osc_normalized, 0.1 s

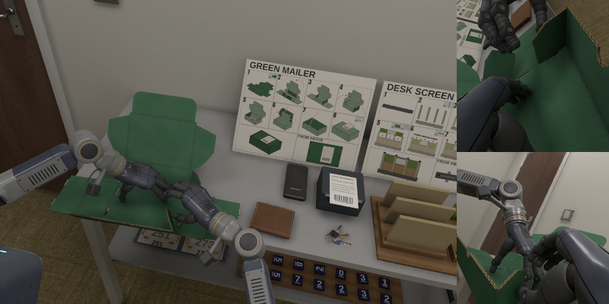R 513 -110 825, 33 74 -59, 43 43 79, 39, tips 14 21 124, 21 75 126, 4 75 125, -12 76 122, -28 78 109. L 571 -18 765, 11 -1 -99, -17 99 -3, 96, tips 15 12 122, 21 -105 124, 5 -105 125, -13 -106 122, -28 -104 102. Base. Camera -58 -279 1568, 73 4 -68, 12 -99 6

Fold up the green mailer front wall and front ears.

[-0.021, -0.082, 0.005, 0.018, -0.018, -0.045, 0.19, 0.000, 0.000, 0.000, 0.000, 0.000, 0.000, 0.000, 0.000, 0.000, 0.000, 0.000, 0.000, 0.000, 0.000, 0.000, 0.000, 0.000, 0.000, 0.000, 0.000, 0.000, -0.81, 0.000, 0.000, 0.000, 0.000, 0.000, 0.000, 0.000, 0.000, 0.000, 0.000, 0.000, 0.000, 0.000, 0.000, 0.000, 0.000, 0.000, 0.000]
